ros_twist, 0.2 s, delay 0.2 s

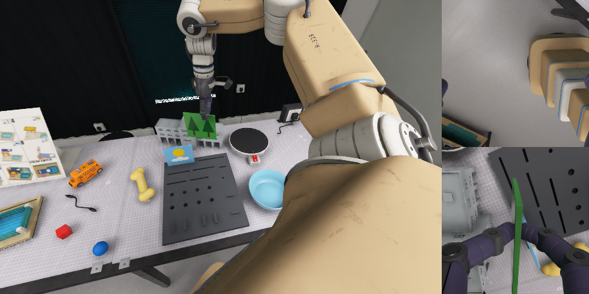R 440 -428 1021, 0 1 -100, -48 88 1, 0, tips 0 -6 144, 0 9 145. L 402 351 1138, 0 1 -100, 0 -100 -1, 126, tips 0 75 146, 0 -74 147. Base. Head -50 45. Camera 71 -70 1375, 45 -54 -71, -77 -64 0

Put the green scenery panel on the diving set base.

right_twist: {linear: {x: 0.006, y: 0.004, z: 0.002}, angular: {x: 0.00, y: 0.00, z: 0.00}}
right_gripper: {position: 0.000}
right_thumb: {thumb_x: 0.000, thumb_y: 0.000, thumb_z: 0.000}
right_index: {index_x: 0.000, index_y: 0.000, index_z: 0.000}
left_twist: {linear: {x: 0.002, y: 0.007, z: -0.002}, angular: {x: -0.02, y: 0.01, z: 0.00}}
left_gripper: {position: 0.126}
left_thumb: {thumb_x: 0.000, thumb_y: 0.000, thumb_z: 0.000}
left_index: {index_x: 0.000, index_y: 0.000, index_z: 0.000}
cmd_vel: {linear: {x: 0.107, y: 0.225}, angular: {z: 0.35}}
head: {pan: 0.00, tilt: 0.00}
